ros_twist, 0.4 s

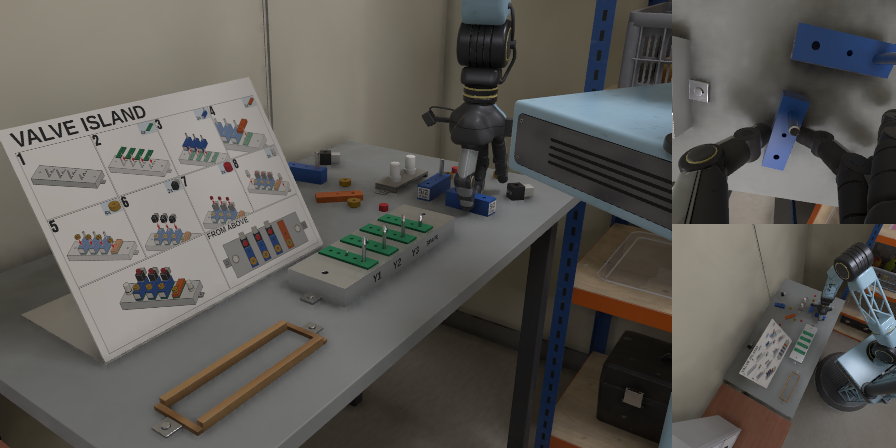R 548 6 30, 1 0 -100, 63 -77 1, 24, tips 0 -26 175, 30 114 166, 0 21 177, -30 114 166. Base. Camera -406 702 460, 84 -37 -39, -40 -91 -1

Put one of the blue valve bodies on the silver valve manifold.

twist: {linear: {x: -0.010, y: 0.021, z: 0.067}, angular: {x: 0.00, y: 0.00, z: 0.00}}
gripper: {position: 0.009}
thumb: {thumb_x: 0.000, thumb_y: 0.000, thumb_z: 0.000}
index: {index_x: 0.000, index_y: -0.007, index_z: 0.003}
middle: {middle_x: 0.000, middle_y: 0.000, middle_z: 0.000}
ring: {ring_x: 0.000, ring_y: -0.007, ring_z: 0.003}
cmd_vel: {linear: {x: 0.000, y: 0.000}, angular: {z: 0.000}}
